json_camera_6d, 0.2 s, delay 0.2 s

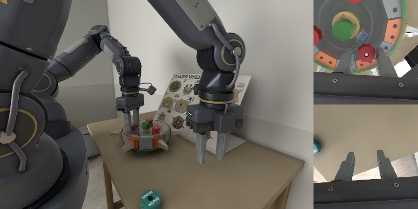R 125 119 339, 1 97 24, 98 -7 21, 38. L -94 84 565, 2 97 24, -46 22 -86, 38. Base. Camera 300, -2 -97 -24
{"right": {"position": [0.125, 0.119, 0.339], "rotation": [-0.222, -0.231, 0.947, 0.975, -0.067, 0.212], "gripper": 0.038}, "left": {"position": [-0.094, 0.084, 0.565], "rotation": [0.890, 0.094, -0.446, -0.456, 0.223, -0.862], "gripper": 0.038}, "base": [0.000, 0.000, 0.000]}

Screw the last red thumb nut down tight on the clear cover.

{"right": {"position": [0.125, 0.119, 0.339], "rotation": [-0.222, -0.231, 0.947, 0.975, -0.067, 0.212], "gripper": 0.038}, "left": {"position": [-0.097, 0.064, 0.565], "rotation": [0.913, 0.084, -0.400, -0.409, 0.227, -0.884], "gripper": 0.038}, "base": [0.000, 0.000, 0.000]}
